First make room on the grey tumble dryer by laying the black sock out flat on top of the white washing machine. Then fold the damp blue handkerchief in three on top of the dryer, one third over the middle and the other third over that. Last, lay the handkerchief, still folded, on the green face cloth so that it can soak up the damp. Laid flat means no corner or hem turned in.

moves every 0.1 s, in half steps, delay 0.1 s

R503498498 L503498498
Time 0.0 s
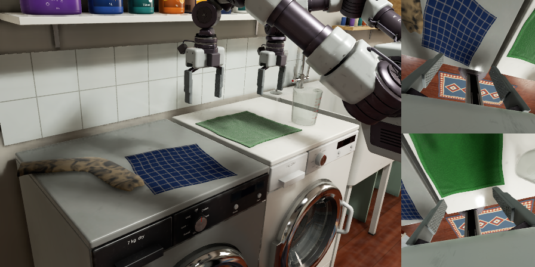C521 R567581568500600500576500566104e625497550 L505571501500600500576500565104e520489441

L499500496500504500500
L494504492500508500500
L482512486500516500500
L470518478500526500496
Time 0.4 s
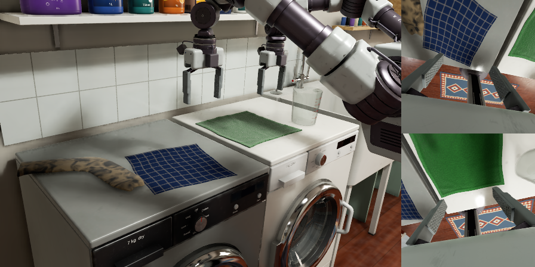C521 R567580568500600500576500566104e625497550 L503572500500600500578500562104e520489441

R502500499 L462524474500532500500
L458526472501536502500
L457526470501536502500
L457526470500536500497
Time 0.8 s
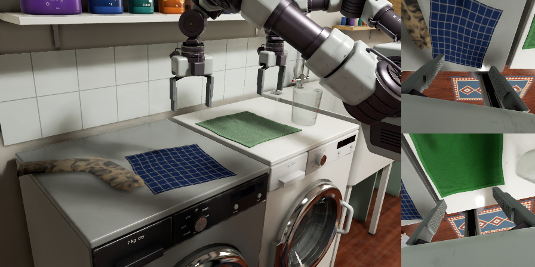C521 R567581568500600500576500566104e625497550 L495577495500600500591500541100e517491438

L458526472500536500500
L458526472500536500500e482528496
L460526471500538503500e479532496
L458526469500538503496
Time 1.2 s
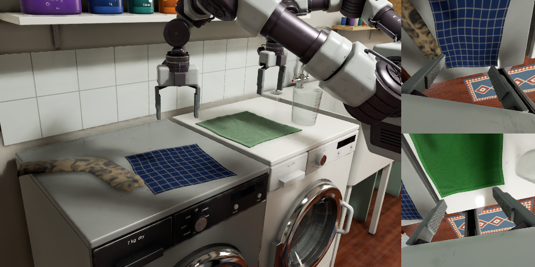C521 R567581568500600500576500566104e625497550 L485583489501600500599499516097e514495435

L457526470500536500500
L458526472500536500500e484532502
L461526472500536500500e482536503
L460526471500538503497e482536503
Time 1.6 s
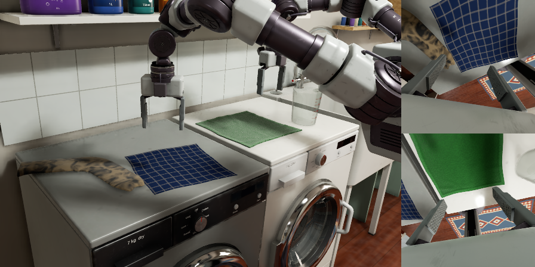C521 R567581568500600500576500566104e625497550 L474590482501600500599499485093e509503433

L458524472500536503500e486532505
L458526472500536500500e489532509
L458526472500536500500e490532513
L458526472501538502496e490532513
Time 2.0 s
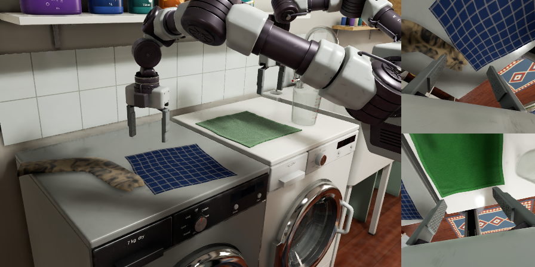C521 R567581568500600500576500566104e625497550 L464596476501600500592500460090e506509433

L460526471500538503500e489536516
L460524471498536501500e492540519
L460524471500536500500e492540526
L462524474500534500500e495540529
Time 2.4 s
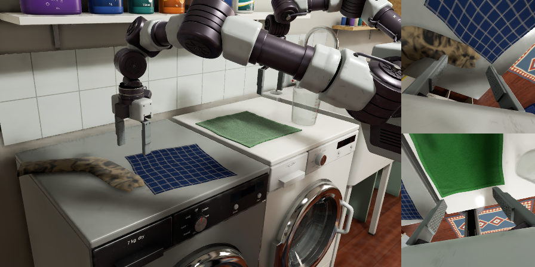C521 R567581568500600500576500566104e625497550 L456601471500600500579500439086e505514434

L470520478501528502500e496534528
L481512485500520503500e498530524
L491504492500512503500
hold
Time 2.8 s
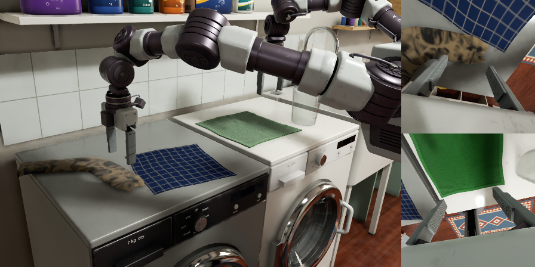C521 R567581568500600500576500566104e626497550 L449605467500600500566500425086e504521437

L504498499500500500500
L506498498
hold
L506504498
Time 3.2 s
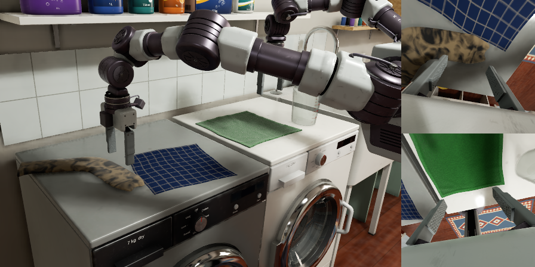C521 R567581568500600500576500566104e626497550 L449605467500600500566500425086e504521438

L507516499500498500500
L507536499500496500500
L507556502500496500500
L507562502500496500500
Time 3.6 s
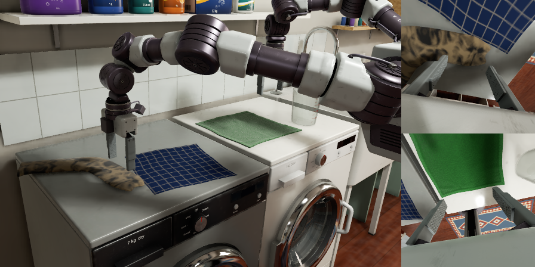C521 R567581568500600500576500566104e625497550 L449613467500600500568500426086e503525437

L506556501500496500500
L506544501e497540512
L507528499501498502500e499536508
L506516498
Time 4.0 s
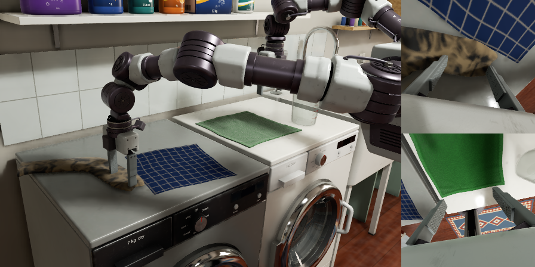C521 R567581568500600500576500566104e625497550 L450622467500600500569500428086e502531438

L506510498
L506510498
hold
hold
hold
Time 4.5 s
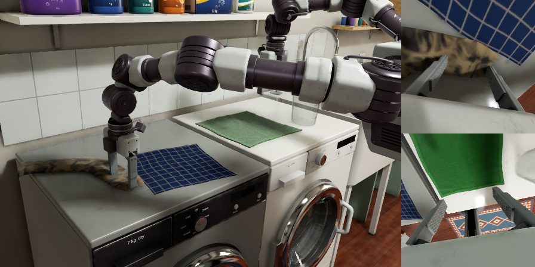C521 R567581568500600500576500566104e625497550 L450623468499600501569501428085e502534437

L506508498497500500490
L506508498497500500490
L506508498498500497490
L506510495498500497490
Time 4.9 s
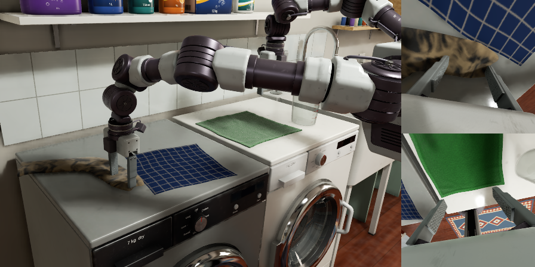C521 R567581568500600500576500565104e625497550 L449623468499600501569501428075e502534438

L508510494499500498490
R504498499 L509510493499500498490
L509510493499500498490
L509510495496500498490
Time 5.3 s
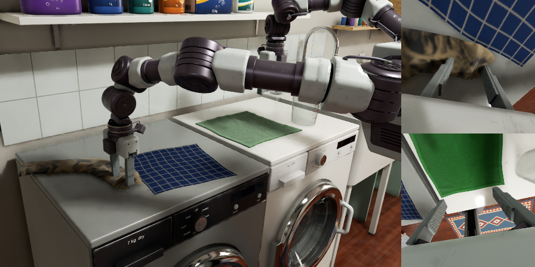C521 R567580568500600500576500566104e625497550 L449624468499600501569501428059e502534437

L508510497496500498490
L508510497499500498490
L508510494499500498490
L508510494499500498490
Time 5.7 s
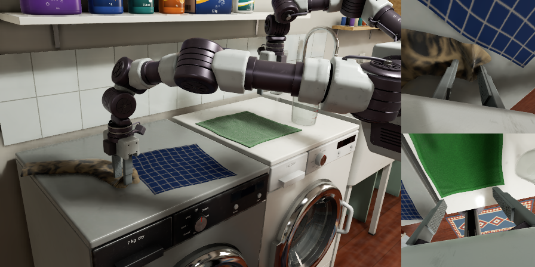C521 R567581568500600500576500566104e625497550 L449625468499600501570501428037e502535437

L506510495497500500490
L506512495497500500490
L509512495498500497490
L508510494498500497490
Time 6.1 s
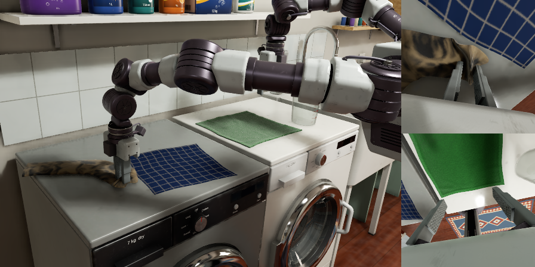C521 R567581568500600500576500566104e625497550 L449626468499600501570501428021e502535438

L506502495499500498491
L506490495498500501493
L503464498501500502495
L500436500504500505500
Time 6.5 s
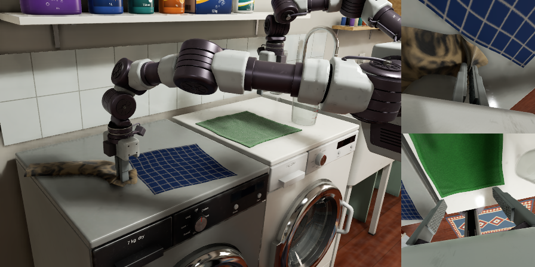C521 R567581568500600500576500566104e625497550 L449625467500600500570501428006e502535438

L496414501508500507500
L490406500510500510500
L486406501511500511500
L484410502511500511490
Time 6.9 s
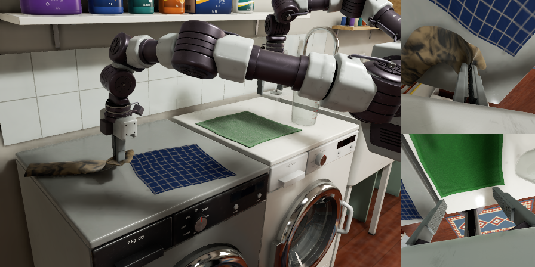C521 R567580568500600500576500565104e626496550 L447607468494600506569509428006e501525431

L490434500509500508500
L496456501505500506500
L500478500502500503500
hold
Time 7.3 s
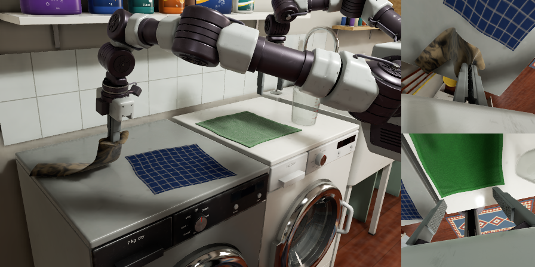C521 R567581568500600500576500566104e626496550 L444595468488599512569517429005e502518425

hold
L503498500501500502500
hold
L504498499
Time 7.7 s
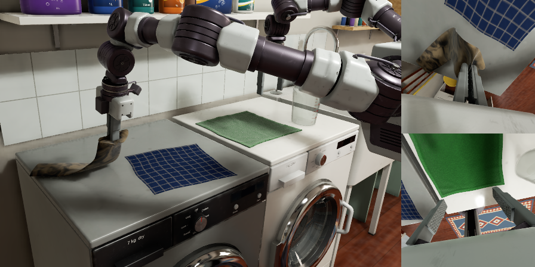C521 R567581568500600500576500566104e626496550 L444595468488599512568517429005e502518425

hold
L504496499
L504482499503496500500
L503464498507492502500
L501434492511486504500
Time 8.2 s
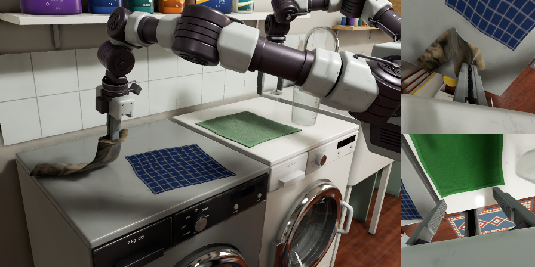C521 R567581568500600500576500566104e626496550 L444594468488598513569518430005e502517424

L500410487514480505500
L499394488514476505500
L499392488514476505500e521448491
R506500501 L501390492515474503500e524446492
